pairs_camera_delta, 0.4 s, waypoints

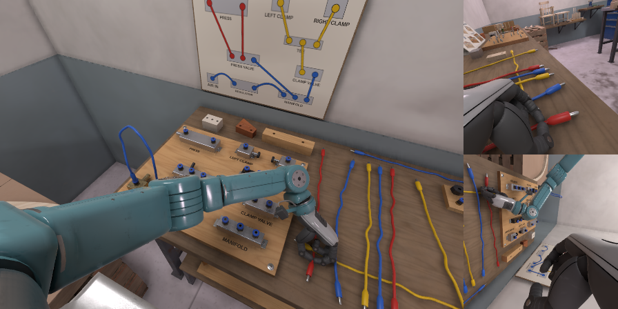R 489 22 328, 18 -9 98, -97 -17 16, 10, tips 18 29 107, 18 65 108, 6 44 74. L 203 272 556, -17 94 29, -94 -24 25, 0, tips 18 -38 106, 19 -53 108, 6 -45 64. Base. Head 25 46. Camera 584, 0 -70 -72

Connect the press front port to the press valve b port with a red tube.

R: position x=+0 y=+0 z=+0 rotation rx=+0.4 ry=-0.3 rz=-0.1 grip=+1 thumb thumb_x=+0 thumb_y=+0 thumb_z=-1 index index_x=+0 index_y=+0 index_z=+0 middle middle_x=+1 middle_y=+0 middle_z=+2 | L: position x=-2 y=-21 z=-15 rotation rx=+0.0 ry=-0.3 rz=+0.3 thumb thumb_x=+3 thumb_y=-21 thumb_z=-14 index index_x=+5 index_y=+20 index_z=-16 middle middle_x=+0 middle_y=+0 middle_z=-1 | base forward=+0 left=+0 turn_left=+0.0
